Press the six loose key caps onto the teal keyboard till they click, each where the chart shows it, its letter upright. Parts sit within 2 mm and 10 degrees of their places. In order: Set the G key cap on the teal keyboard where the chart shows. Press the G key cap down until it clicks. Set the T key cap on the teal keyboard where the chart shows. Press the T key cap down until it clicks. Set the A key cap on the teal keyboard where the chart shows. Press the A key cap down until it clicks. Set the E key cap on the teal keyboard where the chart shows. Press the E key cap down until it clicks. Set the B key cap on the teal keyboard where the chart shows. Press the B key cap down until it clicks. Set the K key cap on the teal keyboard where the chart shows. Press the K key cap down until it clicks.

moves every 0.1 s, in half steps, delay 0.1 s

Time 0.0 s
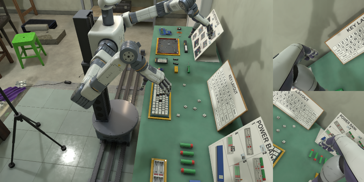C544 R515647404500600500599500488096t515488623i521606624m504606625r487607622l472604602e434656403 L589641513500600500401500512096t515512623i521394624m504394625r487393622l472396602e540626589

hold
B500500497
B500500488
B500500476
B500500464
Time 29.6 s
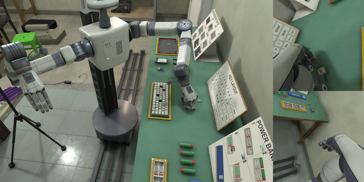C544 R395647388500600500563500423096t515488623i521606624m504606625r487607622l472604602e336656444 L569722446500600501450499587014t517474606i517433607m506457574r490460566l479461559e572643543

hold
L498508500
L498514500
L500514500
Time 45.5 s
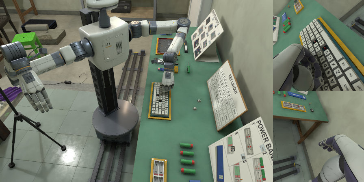C544 R395647388500600500563500423096t515488623i521606624m504606625r487607622l472604602e336656444 L538719477500600500515500599000t517459606i519449607m507456565r490459558l478459553e575653575

L517466492500498500500t500512500i498484501r500501507l500501503
L539470485500496500500t500514502i498484501l501502504
L570484475500492500500t500512503m499500502
L596494465500490500500t500506500m499500504r500500502l500501503
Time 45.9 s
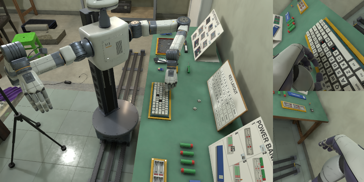C544 R395647388500600500563500423096t515488623i521606624m504606625r487607622l472604602e336656444 L544713475500600500513500599009t517470606i518435608m507456570r490460564l479461557e575651576

Re500500498 L614500459500488500500t500502499r500500502e502496484
L619502456500488500500t500501499m500500503e502498478
L619506456500486500500l500499501e502506469
L616512458498486500500e501512463
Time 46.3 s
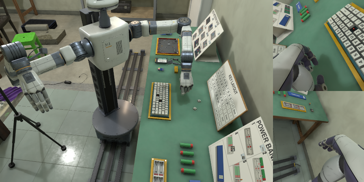C544 R395647388500600500563500423096t515488623i521606624m504606625r487607622l472604602e336656444 L568713467499600500504500600014t518474606i517433608m506456574r490460566l478462559e576651573

L606526463499488498500e500516459
L593536466500490498500e498518458
L566540476500492500500
L541534484
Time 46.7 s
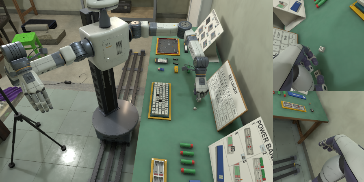C544 R395647388500600500563500423096t515488623i521606624m504606625r487607622l472604602e336657444 L589719460499600500496500600014t517474606i517433608m506456574r490460566l478461560e576654564

L520522495499498498500
hold
hold
hold
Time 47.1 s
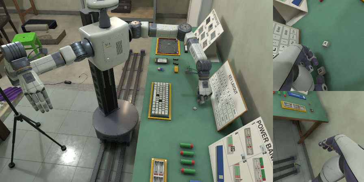C544 R395647388500600500563500423096t515488623i521606624m504606625r487607622l472604602e336657444 L593722458500600500495500600014t517474606i517433608m506456574r490460566l478461560e576657561

L500506498
L500512498
L499512498
L498508500t500495500i500505500
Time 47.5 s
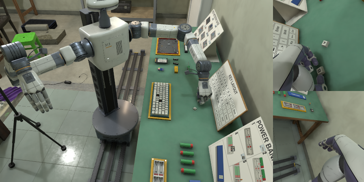C544 R395647388500600500563500423096t515488623i521606624m504606625r487607622l472604602e336657444 L593724458500600500495500600014t517474606i517433608m506456574r490460566l478461560e576658560

L500506500
L500506500i500505500
Lt500498500i501505500
Lt500499500i501505500
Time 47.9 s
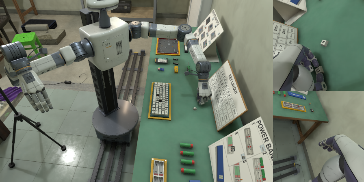C544 R395647388500600500563500423096t515488623i521606624m504606625r487607622l472604602e336657444 L593725458500600500495500600007t518469606i518437608m506456574r490460566l478461560e575658560

Lt500498500i501505500
Lt500499500i500501500
Lt500499499i500502499m500500499r500499499l500500499
Lt501497498i501504497m500500497r500500497l500500497
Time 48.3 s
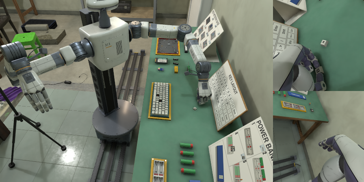C544 R395647388500600500563500423096t515488623i521606624m504606625r487607622l472604602e336657444 L593725458500600500495500600005t517469607i518440609m506456574r490460566l478461560e575658560

L500496500t501495497i501506496l501500497
L500480500m500500497r500500497
L498462500t500494497i501508497m500500497r500500497l501499498
L483452502m500500497r500500497l501500498
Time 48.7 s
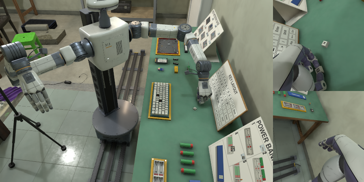C544 R395647388500600500563500423096t515488623i521606624m504606625r487607622l472604602e336657444 L593723458500600500495500600005t518468607i518440608m506456571r490460563l479461557e576658560

L462452505500502500500m500500497r500500497l500500498
L432464509502506500500m500500497r500500497l500500498e501474521
L406474513502508500500e501476521
L391486515500508500500m500500497r500499497l500499498e500476516
